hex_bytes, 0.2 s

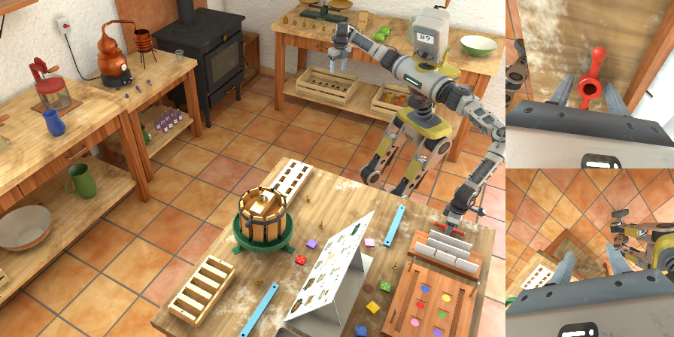R 408 1007 1884, 0 100 0, 89 0 46, 58. L 790 1340 1092, 0 100 0, -54 0 -84, 58. Base. Camera 1358, -2 67 75, 100 3 0

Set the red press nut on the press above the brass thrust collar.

80080080080080080078580080080080080080079D800800800
